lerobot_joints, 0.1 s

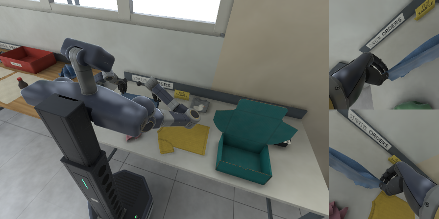R joints 41 70 -74 116 44 -96 61, 474 -129 171, 0 0 -100, 100 0 0, 0, tips 16 38 123, 21 53 124, 4 53 125, -13 49 122, -28 51 110. L joints 40 63 -68 116 39 -100 53, 472 136 170, -1 0 -100, -100 1 1, 1, tips 16 -40 123, 21 -56 125, 4 -56 125, -13 -52 122, -28 -54 109. Torso joints 545. Base. Camera -417 -473 923, 72 22 -66, 33 -94 4
{"right_j1.pos": 41.2, "right_j2.pos": 70.4, "right_j3.pos": -73.7, "right_j4.pos": 115.9, "right_j5.pos": 43.6, "right_j6.pos": -96.3, "right_j7.pos": 60.8, "right_grip.pos": 0, "right_thumb_x.pos": 16.1, "right_thumb_y.pos": 38.0, "right_thumb_z.pos": 122.8, "right_index_x.pos": 21.2, "right_index_y.pos": 53.3, "right_index_z.pos": 124.4, "right_middle_x.pos": 3.8, "right_middle_y.pos": 53.3, "right_middle_z.pos": 124.6, "right_ring_x.pos": -12.7, "right_ring_y.pos": 49.0, "right_ring_z.pos": 121.9, "right_little_x.pos": -27.6, "right_little_y.pos": 51.3, "right_little_z.pos": 109.5, "left_j1.pos": 40.3, "left_j2.pos": 63.2, "left_j3.pos": -68.0, "left_j4.pos": 116.2, "left_j5.pos": 39.2, "left_j6.pos": -100.4, "left_j7.pos": 53.4, "left_grip.pos": 1, "left_thumb_x.pos": 15.7, "left_thumb_y.pos": -40.3, "left_thumb_z.pos": 122.5, "left_index_x.pos": 21.1, "left_index_y.pos": -55.6, "left_index_z.pos": 124.6, "left_middle_x.pos": 3.9, "left_middle_y.pos": -56.3, "left_middle_z.pos": 124.7, "left_ring_x.pos": -12.7, "left_ring_y.pos": -51.8, "left_ring_z.pos": 121.8, "left_little_x.pos": -27.5, "left_little_y.pos": -54.2, "left_little_z.pos": 109.1, "t1.pos": 545.3, "forward.pos": 0.0, "left.pos": 0.0, "turn_left.pos": 0.0}

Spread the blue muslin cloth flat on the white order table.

{"right_j1.pos": 41.6, "right_j2.pos": 69.3, "right_j3.pos": -75.0, "right_j4.pos": 115.6, "right_j5.pos": 42.2, "right_j6.pos": -95.2, "right_j7.pos": 60.7, "right_grip.pos": 0, "right_thumb_x.pos": 15.6, "right_thumb_y.pos": 41.7, "right_thumb_z.pos": 121.7, "right_index_x.pos": 20.7, "right_index_y.pos": 51.2, "right_index_z.pos": 123.6, "right_middle_x.pos": 4.1, "right_middle_y.pos": 51.9, "right_middle_z.pos": 123.7, "right_ring_x.pos": -12.7, "right_ring_y.pos": 48.9, "right_ring_z.pos": 121.9, "right_little_x.pos": -27.5, "right_little_y.pos": 51.3, "right_little_z.pos": 109.5, "left_j1.pos": 40.8, "left_j2.pos": 61.9, "left_j3.pos": -69.3, "left_j4.pos": 115.9, "left_j5.pos": 37.8, "left_j6.pos": -99.2, "left_j7.pos": 53.0, "left_grip.pos": 1, "left_thumb_x.pos": 15.4, "left_thumb_y.pos": -43.4, "left_thumb_z.pos": 121.6, "left_index_x.pos": 20.8, "left_index_y.pos": -53.0, "left_index_z.pos": 123.6, "left_middle_x.pos": 3.9, "left_middle_y.pos": -55.6, "left_middle_z.pos": 124.4, "left_ring_x.pos": -12.7, "left_ring_y.pos": -51.7, "left_ring_z.pos": 121.9, "left_little_x.pos": -27.0, "left_little_y.pos": -54.8, "left_little_z.pos": 109.1, "t1.pos": 545.2, "forward.pos": -0.2, "left.pos": 0.0, "turn_left.pos": 0.0}
